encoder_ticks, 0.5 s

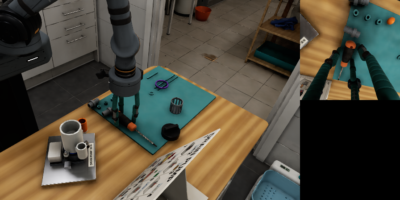R joints -27 -14 42 127 -2 13 -25, 422 265 28, -1 0 -100, -88 48 1, 57. Torso joints 777. Base. Camera 880 -180 672, -47 60 -65, 74 67 8
1744,1887,2524,3497,2029,2193,1761,57,777,0,0,2048

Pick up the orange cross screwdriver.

1744,1887,2530,3496,2031,2187,1765,31,777,0,0,2048
